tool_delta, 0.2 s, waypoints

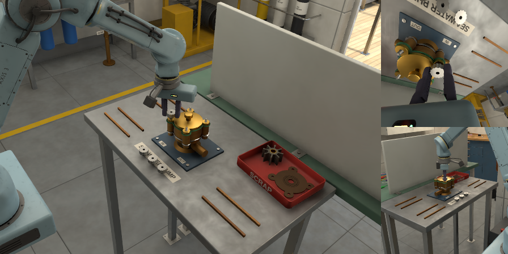R -40 600 861, 0 100 0, -98 0 21, 25. Base. Camera 717, 3 60 80, 100 -4 0

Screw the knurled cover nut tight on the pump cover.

R494498500500500552490 B500500500
